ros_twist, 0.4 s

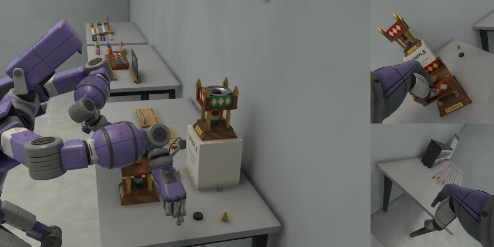R 537 -527 171, 1 1 -100, 19 -98 -1, 24, tips 15 20 125, 15 74 125, 6 43 74, -10 40 66. L 428 -144 163, 10 1 -99, -99 -4 -10, 0, tips 15 -39 125, 16 -56 126, 6 -45 63, -11 -43 56. Base. Camera 338 -1394 833, 23 89 -40, 97 -24 2

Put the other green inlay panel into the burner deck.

right_twist: {linear: {x: 0.000, y: 0.000, z: 0.000}, angular: {x: 0.00, y: 0.00, z: 0.00}}
right_gripper: {position: 0.025}
right_thumb: {thumb_x: 0.000, thumb_y: 0.000, thumb_z: 0.000}
right_index: {index_x: 0.000, index_y: 0.000, index_z: 0.000}
right_middle: {middle_x: 0.000, middle_y: 0.000, middle_z: 0.000}
right_ring: {ring_x: 0.000, ring_y: 0.000, ring_z: 0.000}
left_twist: {linear: {x: 0.003, y: 0.014, z: 0.045}, angular: {x: 0.00, y: 0.00, z: 0.00}}
left_gripper: {position: 0.007}
left_thumb: {thumb_x: -0.001, thumb_y: 0.020, thumb_z: 0.000}
left_index: {index_x: -0.002, index_y: -0.014, index_z: 0.000}
left_middle: {middle_x: 0.000, middle_y: 0.002, middle_z: 0.008}
left_ring: {ring_x: 0.003, ring_y: 0.003, ring_z: 0.013}
cmd_vel: {linear: {x: 0.000, y: 0.000}, angular: {z: 0.000}}
